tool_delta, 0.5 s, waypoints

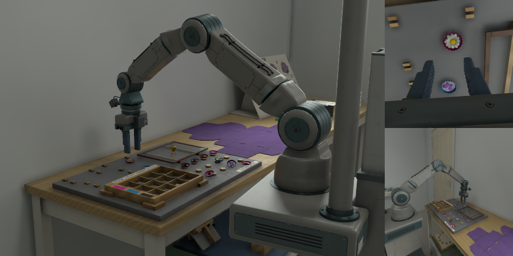R -200 499 1666, 1 100 -1, 59 0 80, 39. Base. Camera 1374, 0 25 97, 100 0 0

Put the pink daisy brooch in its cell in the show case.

R524508504500501499500 B500500500
